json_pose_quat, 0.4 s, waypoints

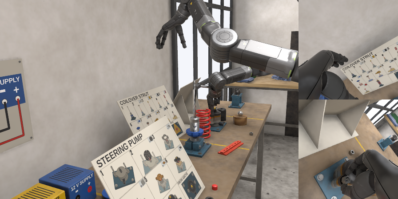R 529 -280 111, -1 0 -100, 45 -89 0, 12, tips 13 28 124, 15 64 125, 7 45 62, -10 43 56, -22 42 51. L 614 47 502, 0 0 -100, -100 0 0, 96, tips 15 12 123, 21 -106 124, 4 -106 125, -13 -107 122, -28 -104 102. Base. Camera 79 1254 567, 47 -85 -23, -88 -48 -5
{"right": {"position": [0.529, -0.280, 0.111], "rotation": [0.001, -0.972, -0.233, 0.004], "gripper": 0.012, "thumb": [0.013, 0.028, 0.124], "index": [0.015, 0.064, 0.125], "middle": [0.007, 0.045, 0.062], "ring": [-0.010, 0.043, 0.056], "little": [-0.022, 0.042, 0.051]}, "left": {"position": [0.614, 0.047, 0.502], "rotation": [0.000, -0.708, 0.706, 0.001], "gripper": 0.096, "thumb": [0.015, 0.012, 0.123], "index": [0.021, -0.106, 0.124], "middle": [0.004, -0.106, 0.125], "ring": [-0.013, -0.107, 0.122], "little": [-0.028, -0.104, 0.102]}, "base": [0.000, 0.000, 0.000]}

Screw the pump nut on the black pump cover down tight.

{"right": {"position": [0.528, -0.281, 0.110], "rotation": [0.002, -0.746, -0.666, 0.003], "gripper": 0.013, "thumb": [0.015, 0.027, 0.124], "index": [0.015, 0.066, 0.126], "middle": [0.007, 0.045, 0.070], "ring": [-0.010, 0.041, 0.061], "little": [-0.021, 0.040, 0.057]}, "base": [0.000, 0.000, -0.001]}
